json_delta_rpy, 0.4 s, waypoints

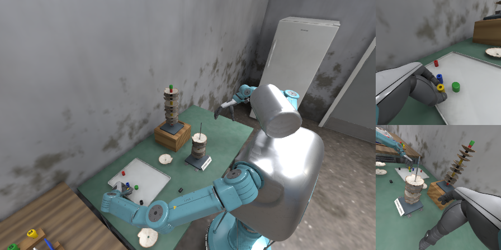R 431 -253 267, -17 25 -95, 83 55 0, 96, tips 15 -13 123, 24 106 124, 7 106 125. L 589 429 28, -5 -50 -87, -99 11 0, 4, tips 16 -33 124, 16 -60 125, 6 -44 72. Base. Camera 5 625 930, 51 -60 -61, -74 -67 4

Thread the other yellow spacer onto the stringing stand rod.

{"right": {"position": {"x": 0.3, "y": 0.4, "z": -0.1}, "thumb": {"thumb_x": 0.3, "thumb_y": 0.2, "thumb_z": 0.3}, "index": {"index_x": -0.1, "index_y": 0.1, "index_z": 0.0}, "middle": {"middle_x": -0.1, "middle_y": 0.2, "middle_z": 0.0}}, "left": {"position": {"x": 0.0, "y": 0.0, "z": 6.0}, "rotation": {"roll": 0.2, "pitch": 0.0, "yaw": -0.2}, "grip": 0.00, "thumb": {"thumb_x": 0.8, "thumb_y": -11.8, "thumb_z": -3.3}, "index": {"index_x": 1.4, "index_y": 11.2, "index_z": -3.4}, "middle": {"middle_x": 0.0, "middle_y": -0.1, "middle_z": -4.7}}, "base": {"forward": 0.0, "left": -0.6, "turn_left": 0.0}}
